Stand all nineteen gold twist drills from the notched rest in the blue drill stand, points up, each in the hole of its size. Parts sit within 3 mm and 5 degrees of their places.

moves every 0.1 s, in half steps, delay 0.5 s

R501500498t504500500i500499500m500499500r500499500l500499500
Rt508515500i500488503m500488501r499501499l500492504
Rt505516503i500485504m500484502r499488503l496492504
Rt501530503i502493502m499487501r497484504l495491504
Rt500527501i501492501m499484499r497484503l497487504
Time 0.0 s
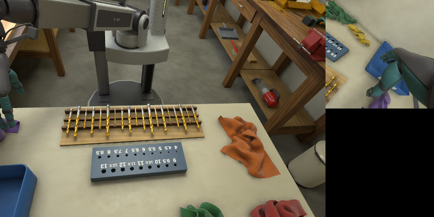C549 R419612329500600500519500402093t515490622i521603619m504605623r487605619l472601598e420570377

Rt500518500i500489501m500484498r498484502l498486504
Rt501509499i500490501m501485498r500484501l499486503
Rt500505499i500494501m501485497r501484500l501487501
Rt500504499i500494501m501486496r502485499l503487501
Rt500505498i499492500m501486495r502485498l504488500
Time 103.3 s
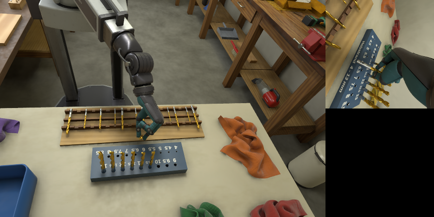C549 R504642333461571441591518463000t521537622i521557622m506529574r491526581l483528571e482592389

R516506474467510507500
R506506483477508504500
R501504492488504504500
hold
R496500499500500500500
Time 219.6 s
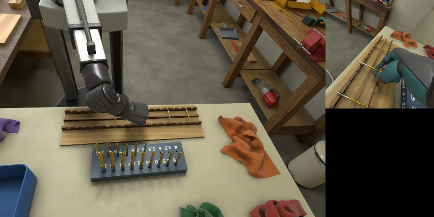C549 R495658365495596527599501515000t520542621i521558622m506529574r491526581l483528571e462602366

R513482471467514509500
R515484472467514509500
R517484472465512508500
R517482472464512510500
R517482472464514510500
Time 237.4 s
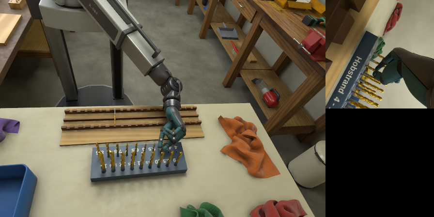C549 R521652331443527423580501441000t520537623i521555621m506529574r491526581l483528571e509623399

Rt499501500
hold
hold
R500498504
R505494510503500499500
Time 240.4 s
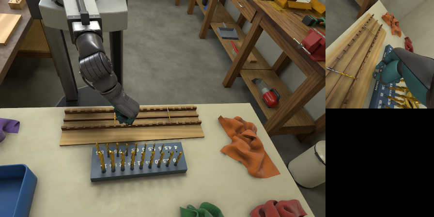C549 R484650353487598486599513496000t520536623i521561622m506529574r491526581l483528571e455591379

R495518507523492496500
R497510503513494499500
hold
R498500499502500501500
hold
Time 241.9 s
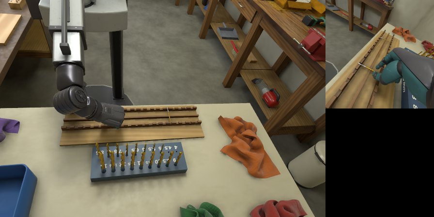C549 R474661361496596527599500515000t520536623i521561622m506529574r491526581l483528571e445605363

Rt500505499i500495499
hold
Ri500495499
Ri500496499
Rt500504499i500496499
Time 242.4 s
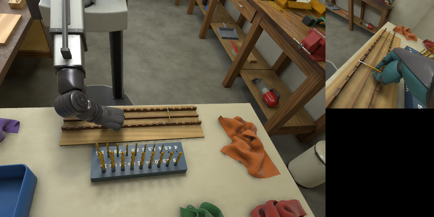C549 R474664361496596527599500515000t520536623i521561622m506529574r491526581l483528571e445608363

Rt500505499i500495499
Rt501507498
Rt502507498
hold
Ri500497499
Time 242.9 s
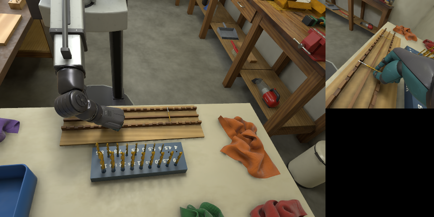C549 R474664361496596527599500515000t520539622i521556621m506529574r491526581l483528571e445608363

hold
hold
hold
hold
R498496499
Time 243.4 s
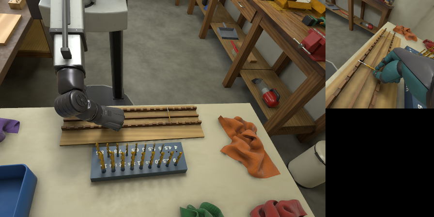C549 R474664361496596527599500515000t521540623i521555621m506529574r491526581l483528571e445608363

R498492499
R499484497
R499480497
R498476499
R500474500
R500482500
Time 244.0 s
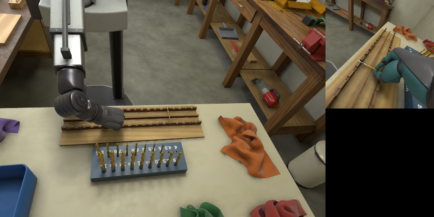C549 R474664361496596527599500515000t521540622i522556621m506529574r491526581l483528571e445608363

hold
hold
R499500497
R499498497
R501492498490504503500
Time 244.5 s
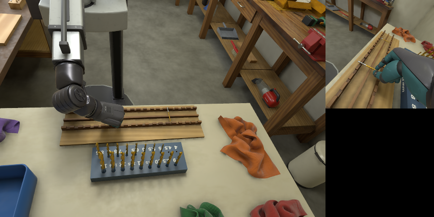C549 R474659361496596527599500515000t521540622i522556621m506529574r491526581l483528571e444603363

R504484500481508505500
R519476496474510507500
R533470487469512507500
R544470481467514509500
R548474480467514509500
R553478480465514508500
R553480480465512508500
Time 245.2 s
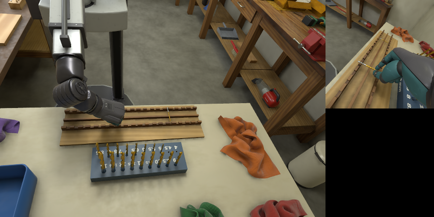C549 R475657361495597523599502513000t521540622i522556621m506529574r491526581l483528571e445600367

R554480478464514510500
R554482478465514508500
R554484478465514508500
R553484480465512508500
R553486480465512508500
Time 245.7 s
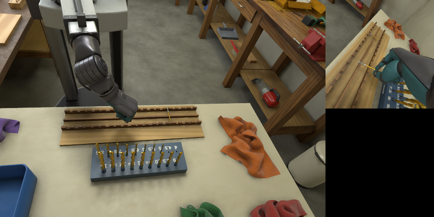C549 R486649356487599493599513498000t521541622i522556621m506529574r491526581l483528571e456590379

R554486478464514510500
R554488478464514510500
R555488478465514508500
R553490480465512508500
R552490477465512508500
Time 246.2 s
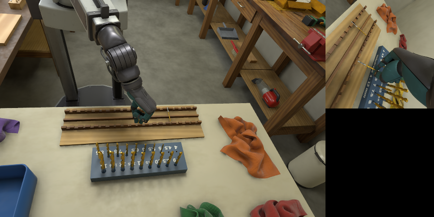C549 R498645350478592468597518483000t521541622i522556621m506529574r491526581l483528571e471587389

R552492477467514509500
R552492477466514510500
R551494474464514510500
R546494475465512508500
R539498476464512510500
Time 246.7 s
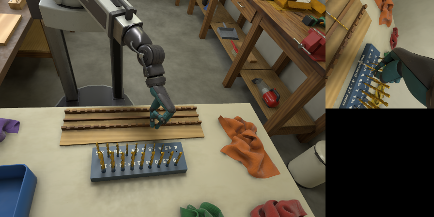C549 R512641344465576445592518466000t521541622i522556621m506529574r491526581l483528571e488590397

R529502479466512510500
R521504485472510506500
R511506489479508505500
R502502494488504504500
R499502497495502502500
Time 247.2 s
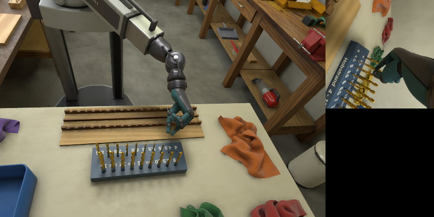C549 R526637337451551429585511449000t521541622i522556621m506529574r491526581l483528571e507599400

hold
hold
R493504497498500499500
R487510495496500500500
R483520494493500502500
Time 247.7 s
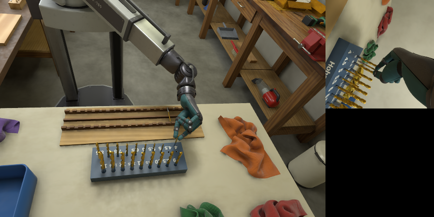C549 R531638334443531424581504441000t521541622i522556621m506529574r491526581l483528571e518609401

R483528494493500502500
R489530496
R495526496
R499520497
R499514497500500500500
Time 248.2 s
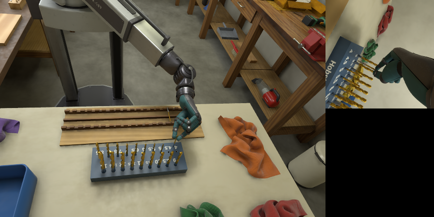C549 R530639334442529423580503441000t521541622i522556621m506529574r491526581l483528571e517611401

hold
hold
hold
R498506499501500498500
R496514499
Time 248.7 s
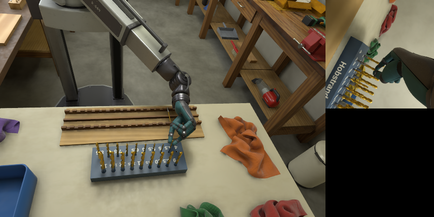C549 R528645333442526423580502441000t521541622i522556621m506529574r491526581l483528571e515618401

R497520497501500498500
R499520497
R498516499
R498512499
hold
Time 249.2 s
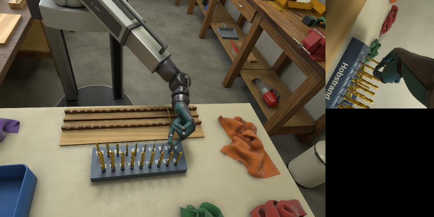C549 R528646333442526423580501441000t521541622i522556621m506529574r491526581l483528571e515619401

hold
hold
Rt501495500i500503501
Rt502496500
Rt502496500i499503501
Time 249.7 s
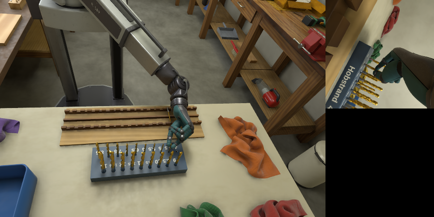C549 R527651333443526423580501441000t521541622i522556621m506529574r491526581l483528571e515623401

Rt500499500i500503501
Rt498500500i500501500
hold
Rt498500500
Ri500498500
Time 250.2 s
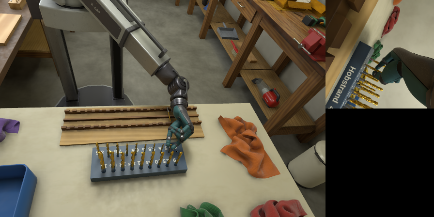C549 R528651333443527423580501441000t522537622i522559622m506529574r491526581l483528571e515623401

hold
hold
R501498503i500502500
R504496506503500499500
R508490512510496497500
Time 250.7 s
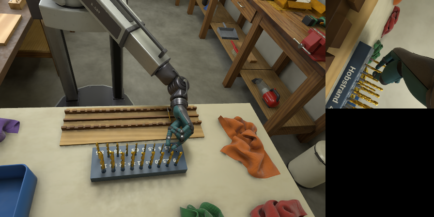C549 R527651333442527423580501441000t520537622i521560622m506529574r491526581l483528571e515623401

R512484518519492495500
R510482523526490493500
R508482524533488491500
R505486526536486490500
R502490529536486490500
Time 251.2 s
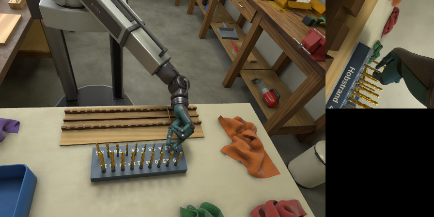C549 R528650334443528423581501441000t520537622i521560622m506529574r491526581l483528571e516622401

R499496530536486490500
R497500529536486490500
R497500529538486491500
R497502529538486491500
R496504528536488490500
